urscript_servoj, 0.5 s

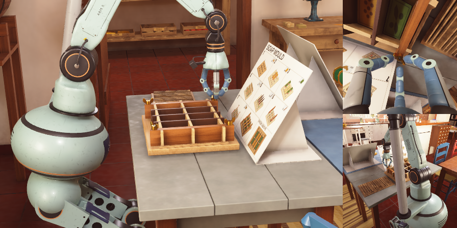R joints 4 12 110 1 47 -87, 422 -27 96, 0 0 -100, 14 99 0, 26, tips 0 -24 146, 17 10 146, -17 10 146. Torso joints 159. Base. Camera 97 -1826 622, 9 95 -31, 99 -10 -3
servoj([0.0662, 0.2061, 1.9192, 0.0232, 0.8175, -1.5114])
rq_move(208)
set_thumb([0.000, -0.024, 0.146])
set_index([0.017, 0.010, 0.146])
set_middle([-0.017, 0.010, 0.146])
set_torso([0.159])
set_base([0.000, 0.000, 0.0000])

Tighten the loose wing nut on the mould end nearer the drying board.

rq_move(225)
set_thumb([0.000, -0.017, 0.145])
set_index([0.011, 0.006, 0.145])
set_middle([-0.012, 0.007, 0.144])
